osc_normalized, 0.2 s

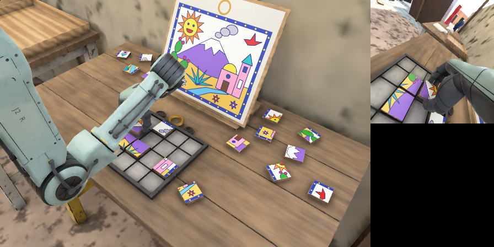R 407 104 45, 0 0 -100, 0 100 0, 47, tips 20 21 148, 31 88 150, 8 88 150, -13 51 67. Base. Camera -19 -452 674, 56 47 -68, 64 -76 0

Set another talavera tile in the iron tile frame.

[0.004, 0.007, -0.058, -0.001, -0.007, -0.006, 0.43, 0.002, -0.027, 0.005, 0.006, 0.008, -0.001, 0.001, 0.009, 0.000, 0.000, 0.000, 0.000, 0.000, 0.000, 0.000]
